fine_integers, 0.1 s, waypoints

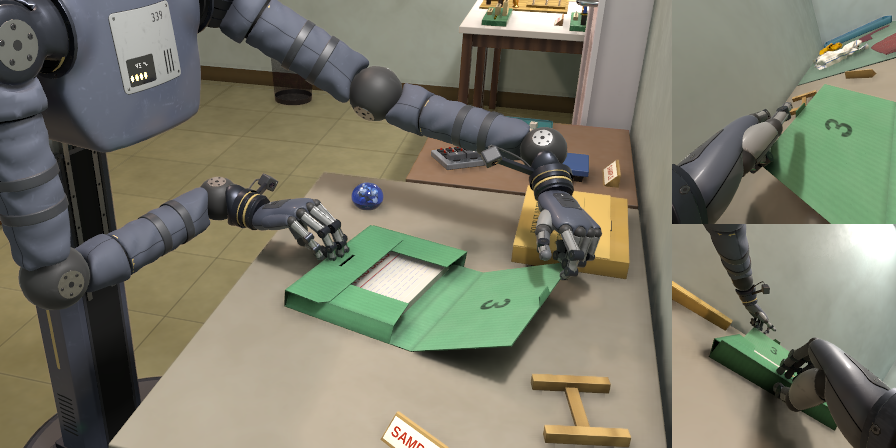R 378 99 787, 75 1 -66, 66 -2 75, 14, tips 15 36 123, 21 64 126, 4 66 126, -12 62 122, -27 58 109. L 713 162 802, 6 -42 -91, -70 63 -34, 0, tips 64 -96 80, 21 -85 105, 5 -40 64, -10 -37 59, -23 -38 55. Base. Camera 925 -851 1392, -44 78 -45, 87 50 0
37847,9940,78708,17380,17150,7946,1374,1532,3608,12294,2118,6368,12641,363,6596,12590,-1223,6249,12183,-2749,5764,10931,71290,16153,80224,11492,-27371,6390,0,6420,-9559,7962,2132,-8541,10503,504,-4007,6386,-979,-3744,5907,-2344,-3756,5458,0,0,0

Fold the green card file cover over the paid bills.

37973,9831,77528,17531,17339,7751,80,1525,3671,12283,2082,5608,12436,410,5945,12455,-1267,6169,12124,-2747,5799,10925,66918,16149,84819,11441,-27305,6280,0,6426,-9653,7881,2259,-8070,10443,504,-3951,6418,-981,-3812,5752,-2366,-3782,5513,-8,0,-8
